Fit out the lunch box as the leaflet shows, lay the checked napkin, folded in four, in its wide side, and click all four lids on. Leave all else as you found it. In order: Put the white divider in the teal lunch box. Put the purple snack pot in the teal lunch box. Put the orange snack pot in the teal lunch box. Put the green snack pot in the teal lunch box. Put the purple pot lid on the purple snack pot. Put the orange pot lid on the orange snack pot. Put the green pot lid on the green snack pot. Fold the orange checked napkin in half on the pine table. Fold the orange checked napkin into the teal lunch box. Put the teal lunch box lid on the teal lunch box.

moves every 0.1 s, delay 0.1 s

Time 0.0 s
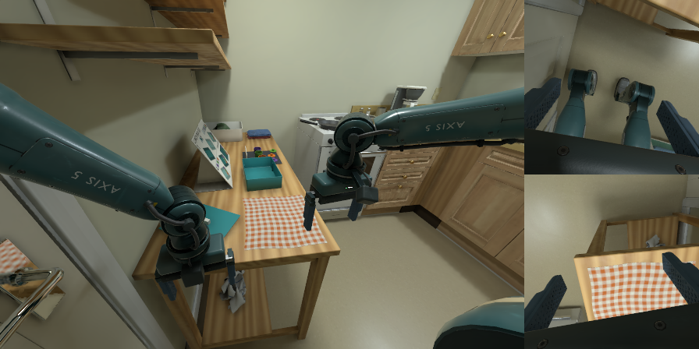C529 R542576326501600500404501474110e606504290 L470599300500600499597500526110e433486269

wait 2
B501497500
B502494499
B503491499
B503489498
B504487498
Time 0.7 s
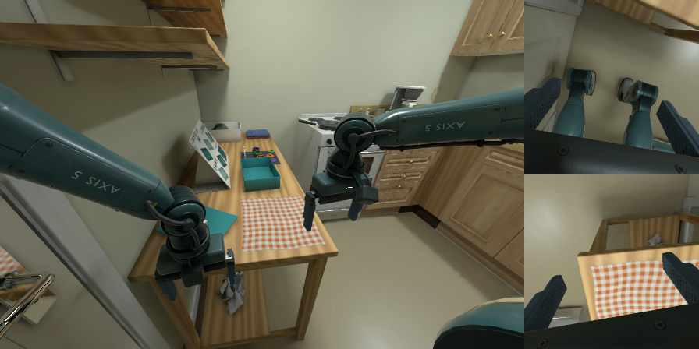C529 R542576326501600500404501474110e606504290 L470599300500600499597500526110e433486269

B505484498
B506481498
B507478497
B507477496
B508475496
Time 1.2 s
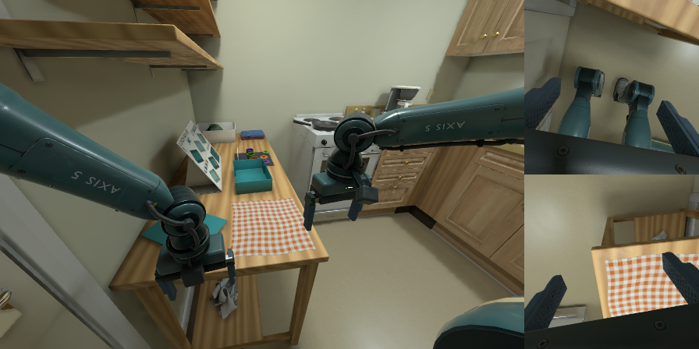C530 R542576326501600500404501474110e606504290 L470599300500600499597500526110e433486269

B509472496
B509470496
B510469496
B510467496
B511466495
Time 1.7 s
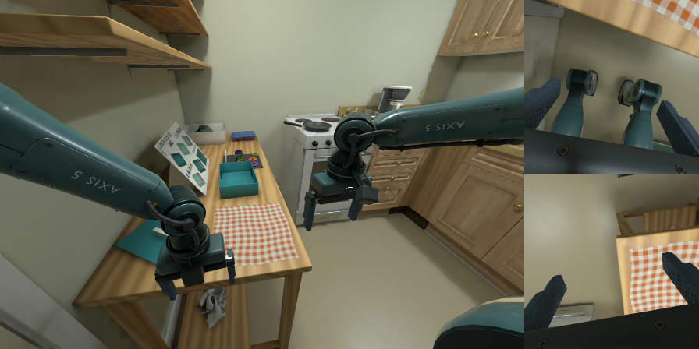C529 R542576326501600500404501474110e606504290 L470599300500600499597500526110e433486269

B511464495
B512463495
B512462495
B512461494
B512460494
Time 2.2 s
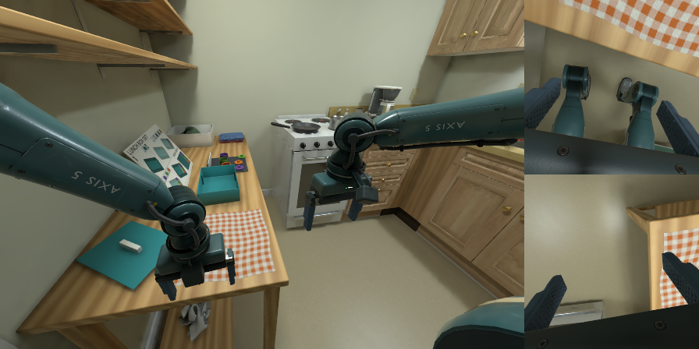C529 R542576326501600500404501474110e606504290 L470599300500600499597500526110e433486269

B512461494
B512460495
B512460495
B513460494
B513460494
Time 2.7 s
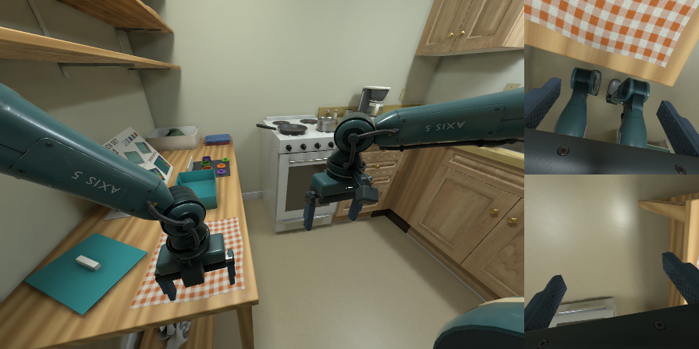C529 R542576326501600500404501474110e606504290 L470599300500600499597500526110e433486269

B512461495
B512461495
B511463495
B511464495
B511465495
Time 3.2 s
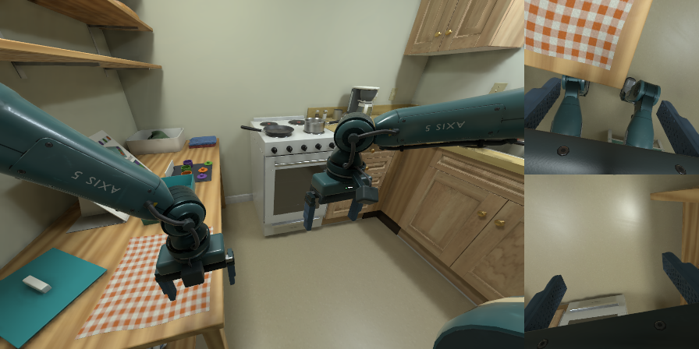C529 R542576326501600500404501474110e606504290 L470599300500600499597500526110e433486269

B511467495
B510468495
B509470496
B508472496
B508474496
